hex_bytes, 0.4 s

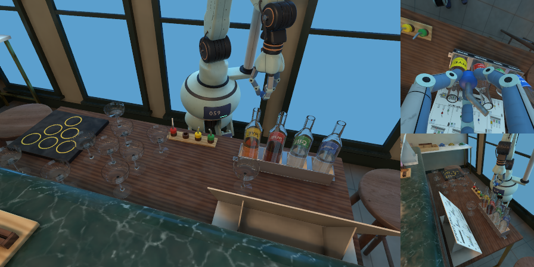R 219 436 735, -1 100 -1, 87 0 -49, 21, tips 0 -16 146, 16 10 146, -17 11 146. Base. Camera 714, -1 64 76, 100 1 0

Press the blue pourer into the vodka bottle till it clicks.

7E4D5A6C380A7E9B00F45800800800800800800800800800800800800
